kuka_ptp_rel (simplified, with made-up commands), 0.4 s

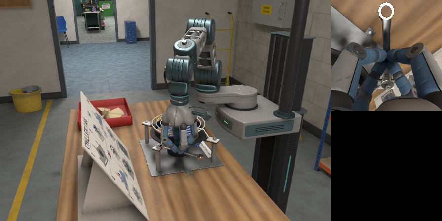R joints 8 -65 34 78 -1 67 60, 474 359 119, 0 1 -100, 100 -4 0, 7, tips 0 -13 155, 13 0 155, 0 13 156, -14 0 156. Torso joints 598. Base. Camera 722 1160 597, -23 -90 -38, -97 25 -1

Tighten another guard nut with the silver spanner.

PTP_REL {A1 0.18, A2 -1.86, A3 -1.34, A4 1.57, A5 0.75, A6 -0.23, A7 -2.41}
GRIP(0.0)
